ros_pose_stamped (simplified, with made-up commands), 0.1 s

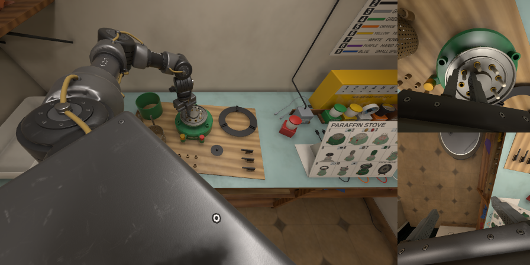R 375 -274 444, 0 0 -100, 48 88 0, 110. L 468 491 125, 0 0 -100, 99 -17 0, 22. Base. Head 43 56. Camera 102 49 781, 41 39 -83, 69 -73 0
right_pose: {position: {x: 0.3747, y: -0.2744, z: 0.4439}, orientation: {x: 0.248, y: 0.969, z: -0.002, w: 0.001}}
right_gripper: {position: 0.1100}
left_pose: {position: {x: 0.4678, y: 0.4908, z: 0.1249}, orientation: {x: 0.764, y: 0.645, z: 0.002, w: 0.001}}
left_gripper: {position: 0.0222}
base: {forward: 0.0000, left: 0.0000, turn_left: 0.000}
head: {pan: 0.759, tilt: 0.970}

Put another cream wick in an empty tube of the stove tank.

right_pose: {position: {x: 0.3749, y: -0.2743, z: 0.4440}, orientation: {x: 0.248, y: 0.969, z: -0.002, w: 0.001}}
left_pose: {position: {x: 0.4679, y: 0.4909, z: 0.1328}, orientation: {x: 0.764, y: 0.645, z: 0.001, w: 0.002}}
left_gripper: {position: 0.0223}
base: {forward: -0.0002, left: 0.0000, turn_left: 0.000}
